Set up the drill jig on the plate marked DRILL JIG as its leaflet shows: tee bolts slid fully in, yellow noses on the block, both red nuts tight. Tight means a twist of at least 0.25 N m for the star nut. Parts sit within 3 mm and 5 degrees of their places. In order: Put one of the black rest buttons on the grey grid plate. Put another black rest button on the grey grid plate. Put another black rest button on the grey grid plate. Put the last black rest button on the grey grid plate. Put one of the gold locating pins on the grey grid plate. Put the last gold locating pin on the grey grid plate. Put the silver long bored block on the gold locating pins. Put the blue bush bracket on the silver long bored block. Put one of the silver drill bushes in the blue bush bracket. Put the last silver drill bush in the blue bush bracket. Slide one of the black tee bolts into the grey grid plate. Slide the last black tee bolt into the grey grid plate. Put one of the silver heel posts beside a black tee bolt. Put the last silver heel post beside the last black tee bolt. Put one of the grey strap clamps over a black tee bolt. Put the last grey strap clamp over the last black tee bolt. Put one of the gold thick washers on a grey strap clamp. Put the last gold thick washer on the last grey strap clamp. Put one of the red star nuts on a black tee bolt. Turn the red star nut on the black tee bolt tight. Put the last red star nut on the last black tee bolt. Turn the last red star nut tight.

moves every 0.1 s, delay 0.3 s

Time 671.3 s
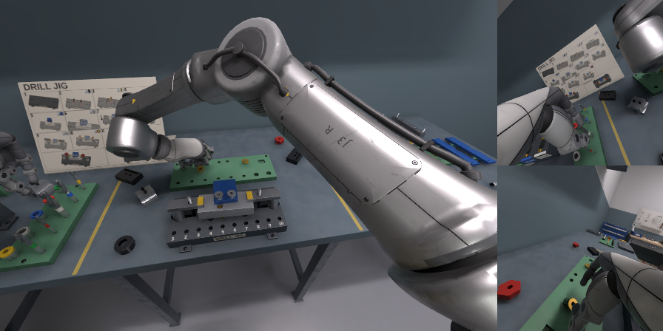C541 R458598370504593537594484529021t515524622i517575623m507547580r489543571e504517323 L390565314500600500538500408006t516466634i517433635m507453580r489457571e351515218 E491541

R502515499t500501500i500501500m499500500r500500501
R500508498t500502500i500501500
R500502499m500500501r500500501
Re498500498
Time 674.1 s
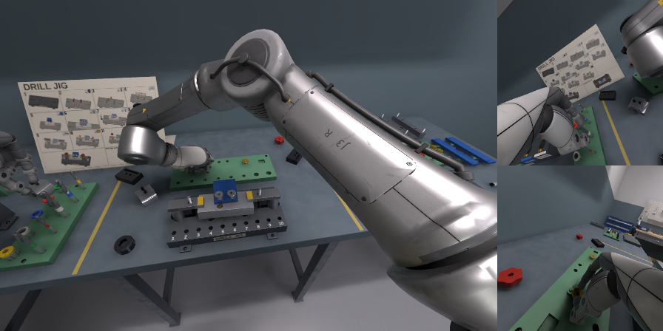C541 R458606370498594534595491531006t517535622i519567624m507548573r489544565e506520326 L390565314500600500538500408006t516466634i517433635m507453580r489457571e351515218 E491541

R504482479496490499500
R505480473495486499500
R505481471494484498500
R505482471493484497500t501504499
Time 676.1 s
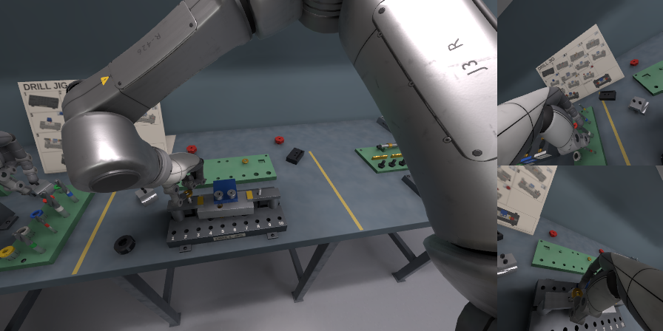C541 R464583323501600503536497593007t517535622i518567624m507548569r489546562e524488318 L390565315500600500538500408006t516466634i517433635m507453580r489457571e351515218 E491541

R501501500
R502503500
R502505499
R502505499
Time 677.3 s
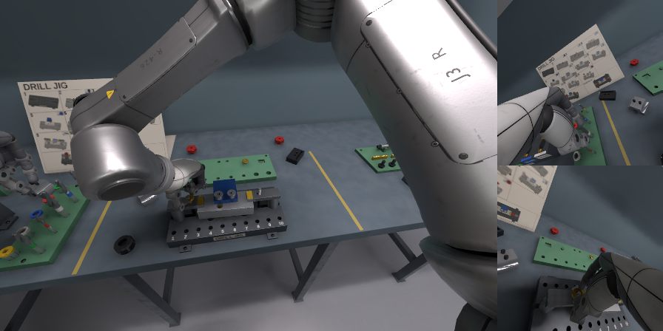C541 R464587323501600502536497593006t517535623i518567624m507547572r489545564e522490319 L390565315500600500538500408006t516466634i517433635m507453580r489457571e351515218 E491541

R501503500
hold
hold
Rt501503499i501497498m500500501
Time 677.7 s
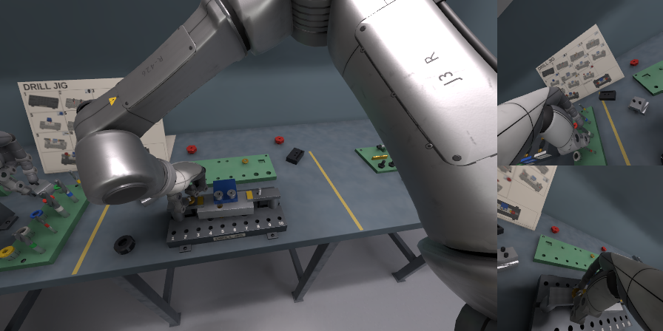C541 R464590324501600503536497593006t517535623i518567624m507547572r489545564e521491320 L390565315500600500538500408006t516466634i517433635m507453580r489457571e351515218 E491541

Rt500501500i500499500
Rt500499500i500501500m500500499
Rm500500499
Rt500498500i500502500
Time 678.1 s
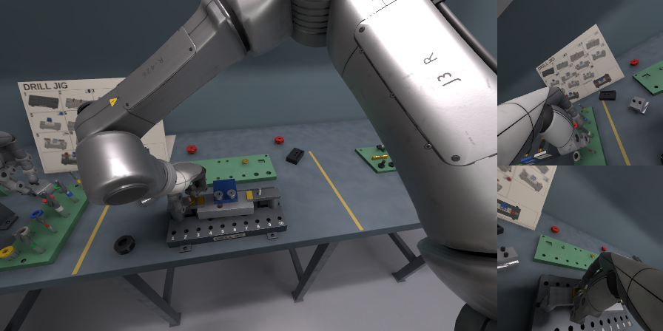C541 R464590324501600503536497593006t517535623i518567624m507547573r489545564e521491320 L390565315500600500538500408006t516466634i517433635m507453580r489457571e351515218 E491541

Rt500498500i500502500m500500502r500500501
Rt499495500i499505500m500500505r500499504
Rt499492500i499507500m500500506r500499505
Rt499492499i499508499m500500505r500499505
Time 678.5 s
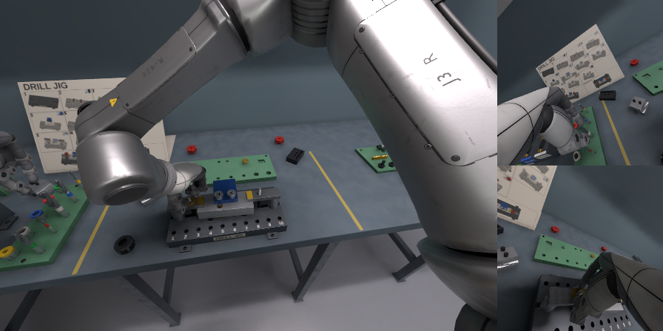C541 R464590324501600503536497593009t517533623i518569624m507547572r489545565e521491320 L390565315500600500538500408006t516466634i517433635m507453580r489457571e351515218 E491541

Rm500500503
Rt500497500i500502500m500500502
R501499499r500500501
hold
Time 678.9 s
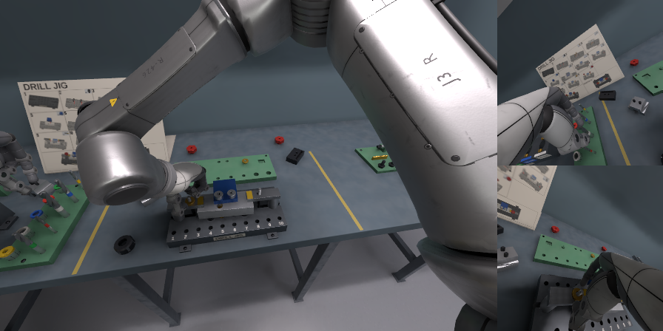C541 R464590324501600502536497593021t516525622i517577623m507547579r489543570e521491320 L390565315500600500538500408006t516466634i517433635m507453580r489457571e351515218 E491541

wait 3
R501497499
R501486499
R503475501500499500500
R510475513500495500500
R518484527500491500500t500502500i500498500
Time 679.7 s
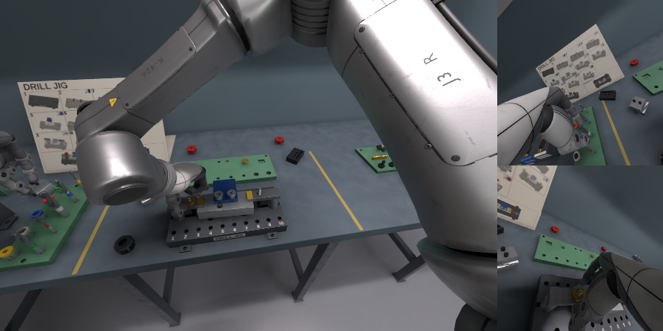C541 R464589323501600502536497593022t515524622i517577624m507547580r489543571e522490319 L390565315500600500538500408006t516466634i517433635m507453580r489457571e351515218 E491541

R524495538500487500500t500503499i500497499r500500499
R527503543500485500500t500501500i500498500r501500500e545504515
R528507544501485500500t500501500r500500501
R527509543501485501500r500500501
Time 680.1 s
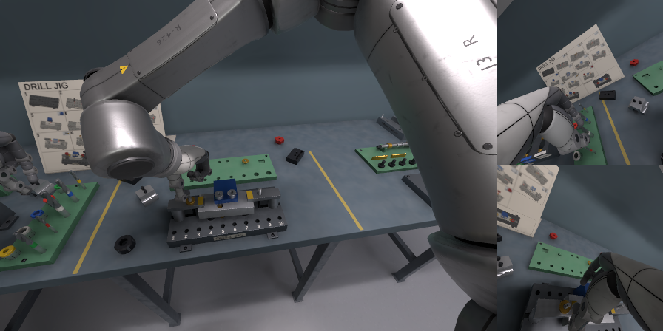C541 R468581332501600503527497596021t515525622i517576624m507547580r489543571e536487323 L390565315500600500538500408006t516466634i517433635m507453580r489457571e351515219 E491541

R527510542501485501500
R527510543501484501500
R528510544501484500500
R528511544501485500500
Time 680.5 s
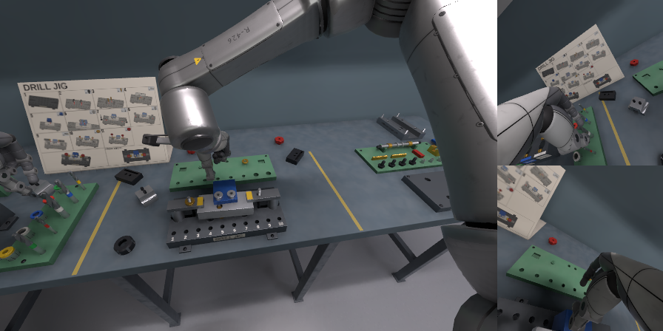C541 R479584350501600503505497600019t516526622i517575624m507547580r489543572e556492328 L390565314500600500538500408006t516466634i517433635m507453580r489457571e351515218 E491541

R526513542500485501500e536520504
R525516540500486501500
R519518530501489501500
R513519519501492501500
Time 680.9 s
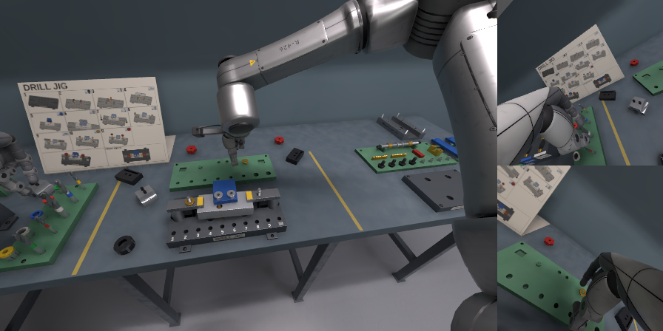C541 R490589369500600503482497598019t516526622i517575624m507547580r489543572e573500330 L390565314500600500538500408006t516466634i517433635m507453580r489457571e351515218 E491541

R506512508
R502504502
hold
hold
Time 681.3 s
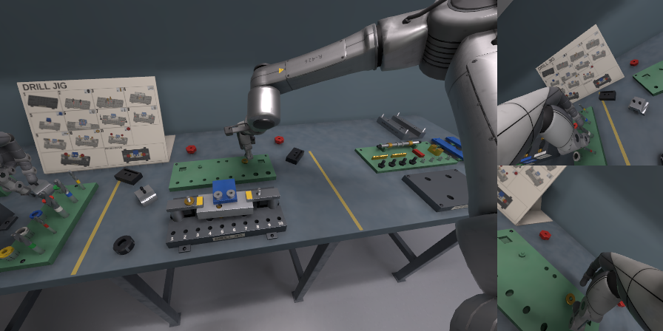C541 R497596380500600503467497594019t516526622i517575624m507547580r489543572e580506332 L390565314500600500538500408006t516466634i517433635m507453580r489457571e351515218 E491541

hold
hold
R501509500
R500518500
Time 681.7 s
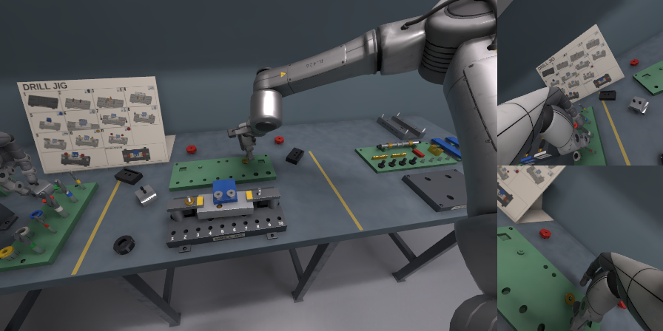C541 R497597381499600503467496594019t516526622i517575624m507547580r489543572e580506332 L390565314500600500538500408006t516466634i517433635m507453580r489457571e351515218 E491541

R500521500
R501517500500500501500
R501509499
hold
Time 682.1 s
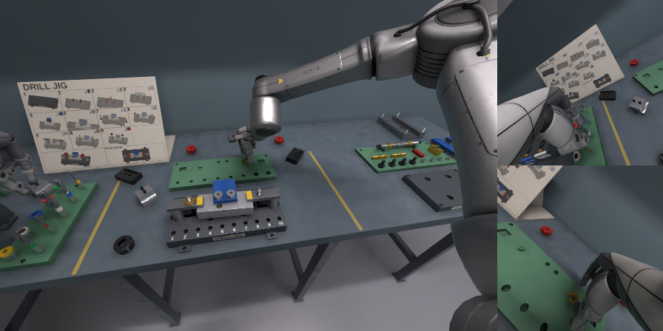C541 R496603381499600503467497594019t516526622i517575624m507547580r489543572e578510334 L390565314500600500538500408006t516466634i517433635m507453580r489457571e351515218 E491541

R501499499
Rt500502500i500498500
Rt501505500i501494500
hold
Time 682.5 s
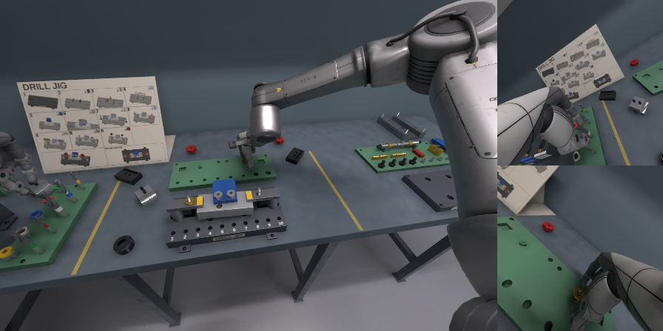C541 R496605381498600503467496594019t516526622i517575624m507547580r489543572e578511335 L390565314500600500538500408006t516466634i517433635m507453580r489457571e351515218 E491541

Rt501505500i501494500
Rt501505500i501494500
Rt501505500i501495500
Rt500502500i500500499
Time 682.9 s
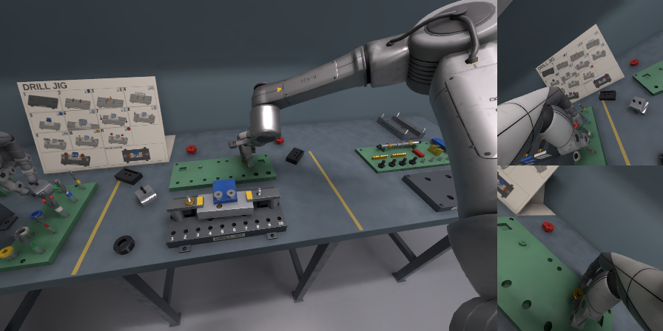C541 R496605381498600503467496594012t516531622i518570624m507547580r489543572e578511334 L390565314500600500538500408006t516466634i517433635m507453580r489457571e351515218 E491541

Rt500502499i500497498r500500499
Rt500504498i500494497m500500497r500500497
hold
Rt500504499m500500496r500500497
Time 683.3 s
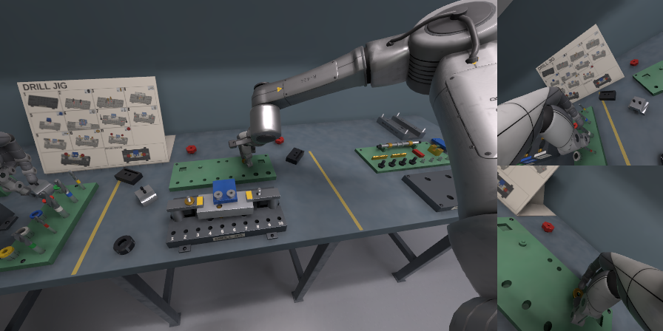C541 R496605381498600503467496594007t517534622i519567624m507547580r489543572e578511335 L390565314500600500538500408006t516466634i517433635m507453580r489457571e351515218 E491541

Rm500500497r500500497
Rt500505499m500500497r500500497
R501499499t500505499m500500497r500500497
R501495499
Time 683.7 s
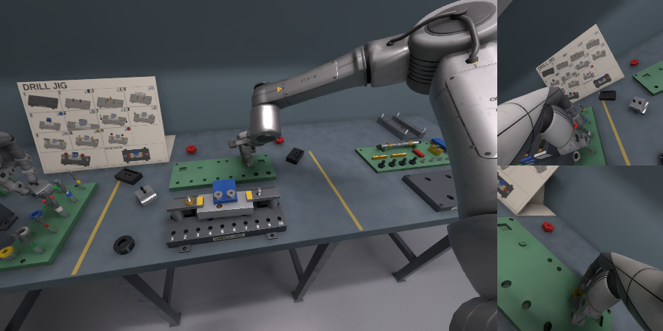C541 R496605381498600503467496594007t517534622i518566623m507547576r489543568e578511334 L390565314500600500538500408006t516466634i517433635m507453580r489457571e351515218 E491541

R502490497500499500500t500503499i501495498m500500497r500501497
R504484485500496500500t500501499i501497499
R506480472500493500500m500500499r500502499
R508476461500489500500i500498499m500500501r500501501e520480485
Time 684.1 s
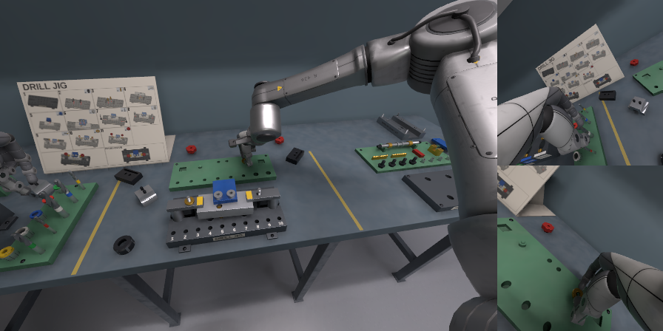C541 R496603381498600503467496594006t517534622i518566624m507547572r489544564e579510334 L390565314500600500538500408006t516466634i517433635m507453580r489457571e351515218 E491541

R510476456500486500500t500503500m500500502e523480482
R510476453500485500500t500503500i500497499
R510476453499486500500t500504499
R510476453499486499500t500504499i501496499m500500499r500500499
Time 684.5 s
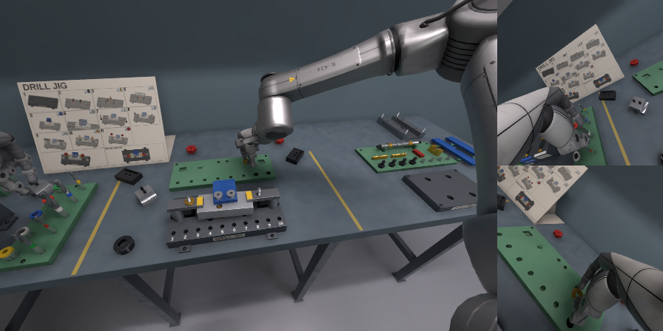C541 R499595366498600504453496588006t517534622i518566623m507547572r489545564e587503328 L390565314500600500538500408006t516466634i517433635m507453580r489457571e351515218 E491541

R511478452499485499500t500505498i501495498m500501498
R511480451499485500500t500505499m500501497r500501498e524488477
R511483453499486500500t500505499i501494498r500501498
R508494463499490500500t500505499m500500498
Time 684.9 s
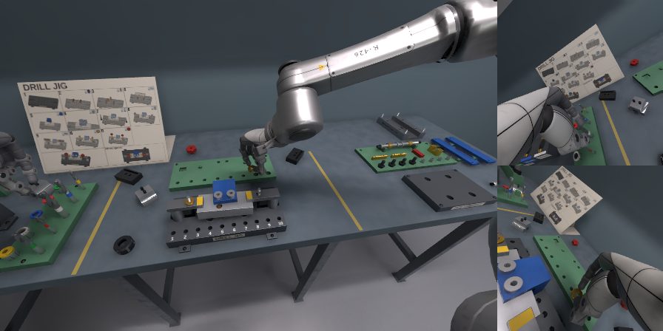C541 R503586349498600504438496578006t517534622i519566624m507547572r489545564e596498321 L390565314500600500538500408006t516466634i517433635m507453580r489457571e351515218 E491541

R505506476498494500500t500505498
R503508488498497499500t500505498i500496498
Rt500504498
R501500498500499500500t500503499i500497499m500500502r500499501
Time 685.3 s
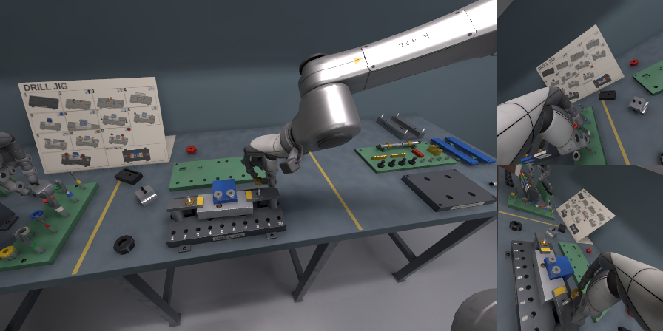C541 R506582332497600503425496566006t517534622i519565624m507548569r489546562e605495313 L390565315500600500538500408006t516466634i517433635m507453580r489457571e351515218 E491541

Rt500503499m500499503r500499502
R501499499t500503499m500499503r500499503
Rt500503499m500500502
R500500500
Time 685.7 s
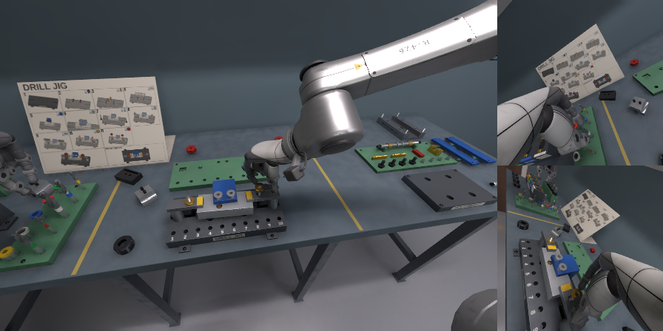C541 R507583330498600502424497565006t517534622i518566624m507548570r489546562e605495313 L390565315500600500538500408006t516466634i517433635m507453580r489457571e351515218 E491541

R500501500
R500503500
R501504500
R501504499
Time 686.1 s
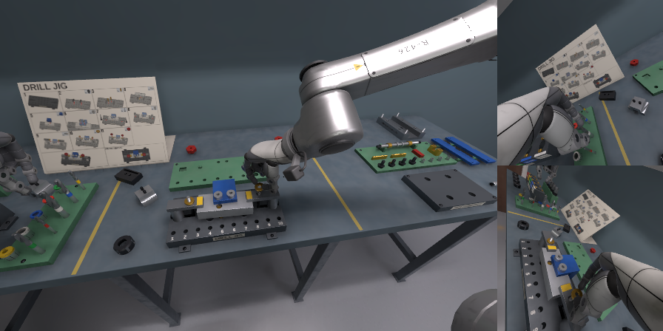C541 R506584331498600502424497565006t517534622i518566624m507548572r489545565e605495313 L390565315500600500538500408006t516466634i517433635m507453580r489457571e351515218 E491541

R501504499
R501505499
R501505499
R501505499
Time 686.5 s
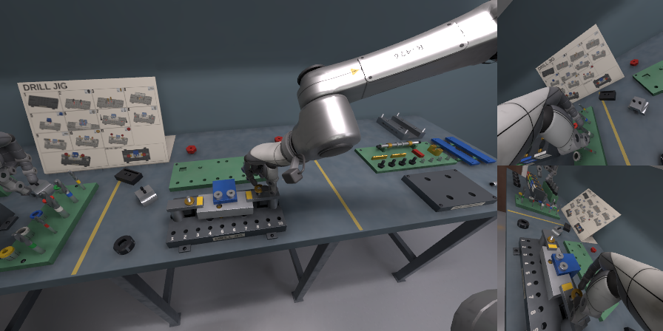C541 R506585331498600502424497565006t517534622i518566624m507548573r489545565e605496314 L390565315500600500538500408006t516466634i517433635m507453580r489457571e351515218 E491541

R501504499
R501504499
R501504499
hold
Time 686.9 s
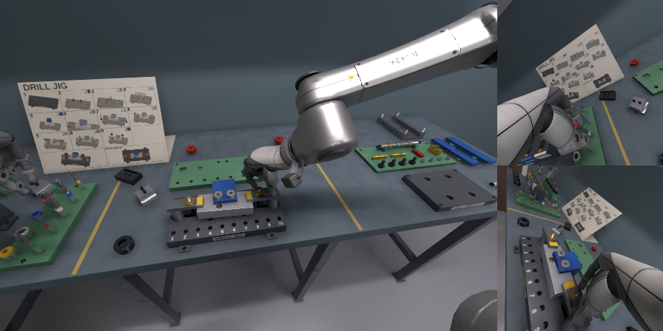C541 R506588331498600502424497565006t517534622i518566624m507548573r489545565e604497316 L390565315500600500538500408006t516466634i517433635m507453580r489457571e351515218 E491541

hold
hold
Rt500501500i501498499
R501500499t500499500i500499500
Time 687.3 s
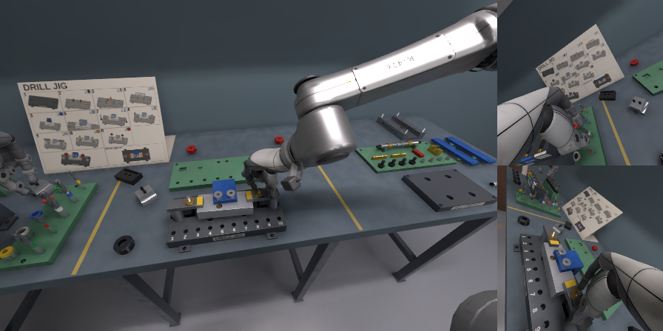C541 R506589331497600502424497565006t517534622i518566624m507548573r489545565e604498316 L390565315500600500538500408006t516466634i517433635m507453580r489457571e351515218 E491541

Ri500501500
Rt500499500
Rt499498500i499504500m500500502r500500501
Rt499494500i499507500m500499504r500499504
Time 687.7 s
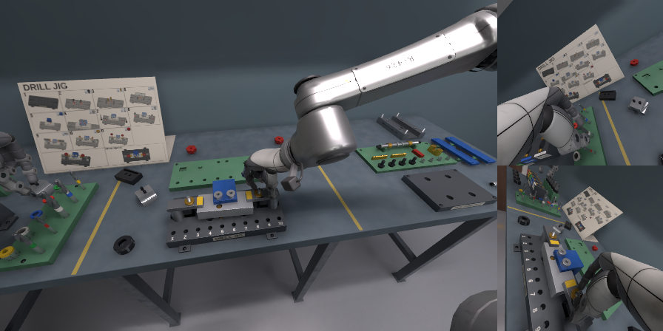C541 R506589331498600502424497565007t517534622i519565624m507548573r489545565e604498317 L390565315500600500538500408006t516466634i517433635m507453580r489457571e351515218 E491541

Rt499491500i499509499m500499505r500499505
Rt499492500i499508499m500500505r500499504
Rt499496500r500499503
hold
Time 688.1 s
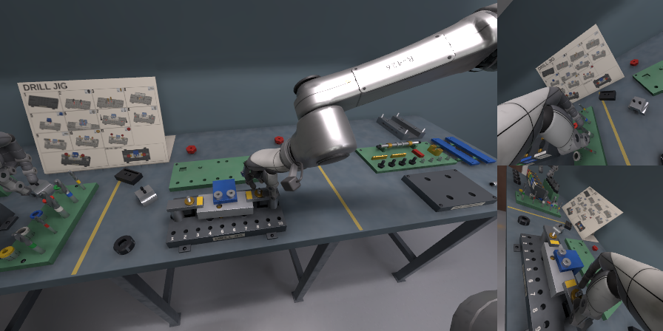C541 R506589331498600502424497565015t516528622i517572624m507547576r489544568e604498317 L390565315500600500538500408006t516466634i517433635m507453580r489457571e351515218 E491541

Rr500500501
Rm499500501
hold
Rm500500501
R501492499
R501479499e503487489
R503472506500504500500
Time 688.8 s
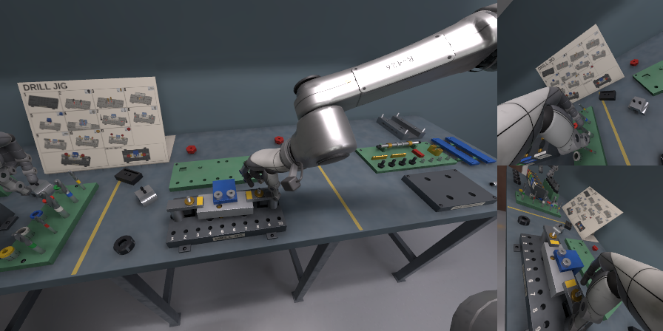C541 R506589331498600502424497565022t515524622i517577623m506547580r489543571e604498317 L390565315500600500538500408006t516466634i517433635m507453580r489457571e351515218 E491541

R507473519500509500500
R510477530499513499500
R511478536499516499500
R512480537499518499500
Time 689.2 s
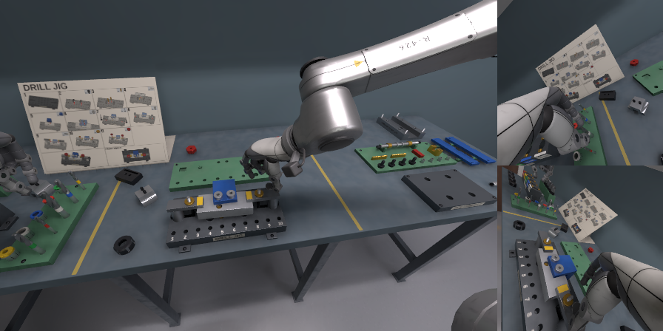C541 R507580335498600503428497570022t515524622i517577623m507547580r489543571e606494312 L390565315500600500538500408006t516466634i517433635m507453580r489457571e351515218 E491541

R512480537499518500500e494495499
R511482534499516500500e494494500
R509486529500513499500
R507492521500508499500
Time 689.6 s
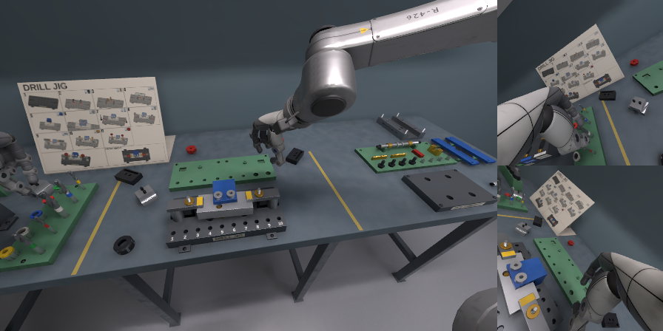C541 R511572348499600501445499583022t515524622i517577623m507547580r489543571e607493310 L390565315500600500538500408006t516466634i517433635m507453580r489457571e351515218 E491541

R504497510
R502499502501501500500
hold
hold
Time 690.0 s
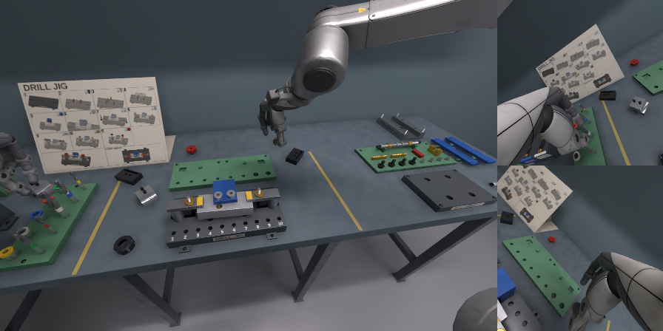C541 R515568360500600499459501591022t515524622i517577623m507547580r489543571e605491310 L390565315500600500538500408006t516466634i517433635m507453580r489457571e351515218 E491541

hold
hold
hold
Rt499497503i500504505m499500504
Rt497488510i502515511m499505524
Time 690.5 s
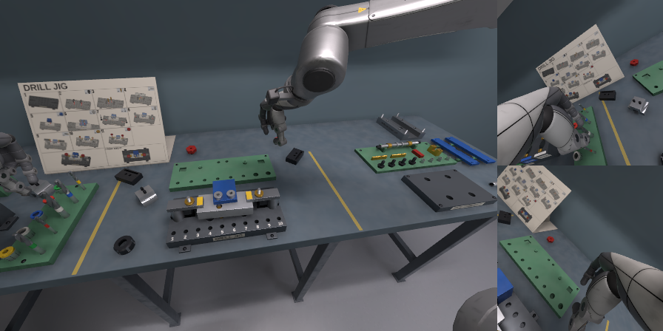C541 R514568360500600500459500591022t515524622i517577623m507547580r489543571e605491310 L390565315500600500538500408006t516466634i517433635m507453580r489457571e351515218 E491541

Rt495476512i505527512m498529547
Rt495472507i505525506m499556547
Rt496478501i506517500m499552529
Ri505508499m503534507
Rm502517500
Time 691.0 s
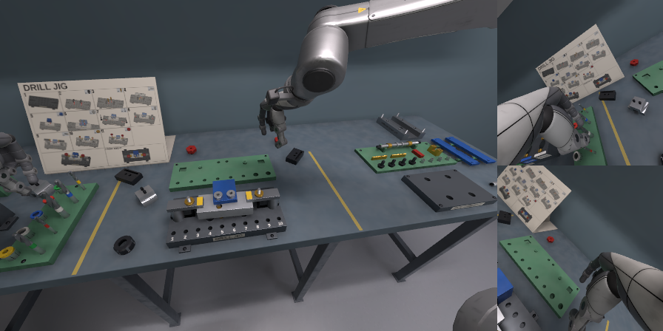C541 R514568360500600500459500591058t511507634i520600636m504561619r489543571e605491310 L390565315500600500538500408006t516466634i517433635m507453580r489457571e351515218 E491541

Rt500498500
hold
R502500501t501504500i500497500m500497500
R505505512500502500500t501507500i500494500m500492500
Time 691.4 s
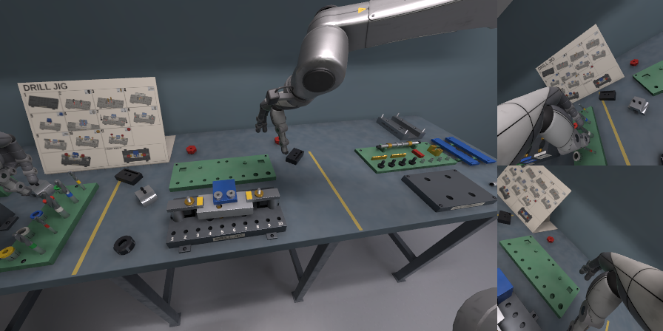C541 R514568360500600500459500591103t509491633i525612635m506607635r489543571e605491310 L390565315500600500538500408006t516466634i517433635m507453580r489457571e351515218 E491541

R509511525500505500500t502510500i500491500m500489500
R512516537500508500500t502510500i500491500m500489500
R514518544500509500500t502510500i500490500m500489500e490512515
R515519546501510500500t502510500i500490500m500489500e488512516
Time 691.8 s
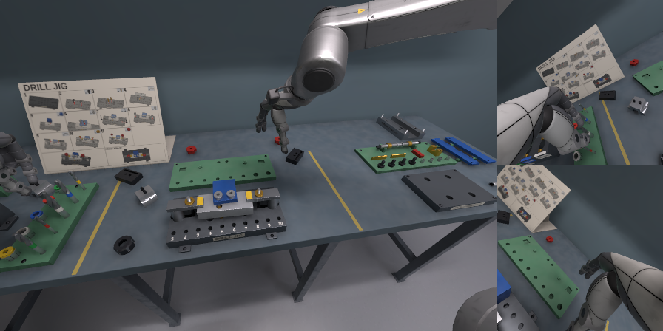C541 R515568362500600500460500592098t509494633i526608635m507608635r489543571e604492311 L390565315500600500538500408006t516466634i517433635m507453580r489457571e351515218 E491541

R515519547501510500500t502511500i500489500m500489500e488514518
R515519546501510500500t502511501i500489500m500489500e487516519
R516519546501510500500t501505501i500495500m500495500e486517518
R515520546502510501500t500503500i500495500m500496500e484519519
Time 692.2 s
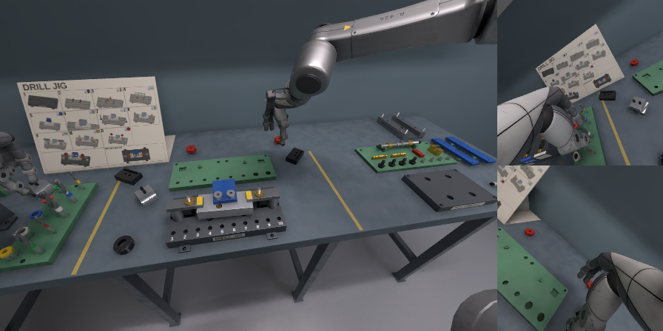C541 R521577382500600499474501596069t512508633i526594635m507592635r489543571e600498319 L390565314500600500538500408006t516466634i517433635m507453580r489457571e351515218 E491541

R514520546502510501500t500498500i500499500m501500500
R514522545501510500500t500503500i500497500m500498500r500500499
R514524542501510500500t500501500i500499500m500499500r500500501
R511525531502508500500r500500501
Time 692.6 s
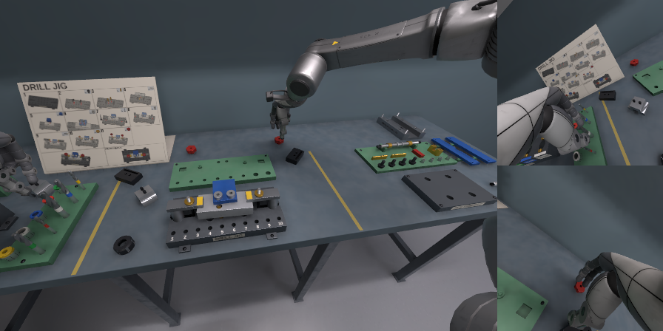C541 R527586402500600499488501599053t513516634i526585635m507584635r489543571e594506326 L390565314500600500538500408006t516466634i517433635m507453580r489457571e351515218 E491541

R507522519502505500500t500505500i500497500m500497500r500500499
R503513508t500501500i500499500m500500501r500500499
Rt500504500i500498500m500499500
Rt500499500i500501500m500502500r500500501
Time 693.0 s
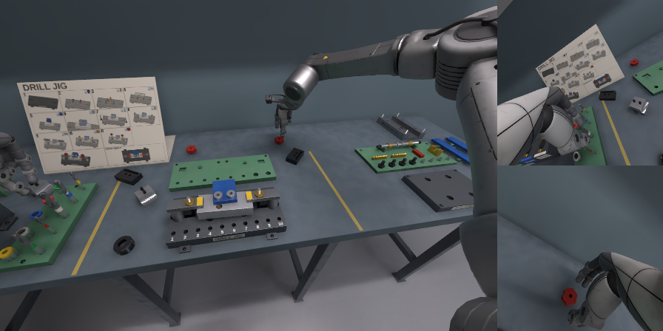C541 R532596417500600499500501600050t513517634i526584635m507583635r489543572e588515333 L390565314500600500538500408006t516466634i517433635m507453580r489457571e351515217 E491541

Rm500501500
R501501500m500501500
R501510501
R501518502
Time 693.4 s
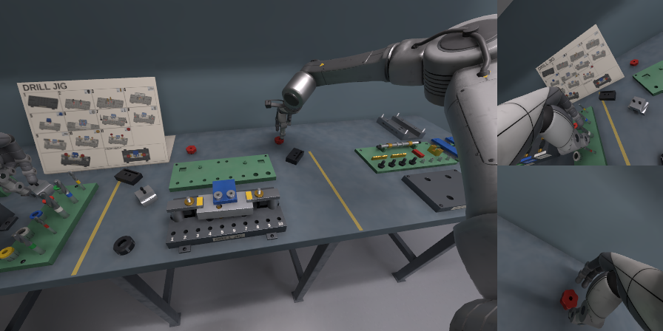C541 R532598419500600500501500600046t514520634i526582635m507582635r489543571e587516333 L390565314500600500538500408006t516466634i517433635m507453580r489457571e351515217 E491541

R500520501501501500500
R500516500
R501509499
R501502498500500500500
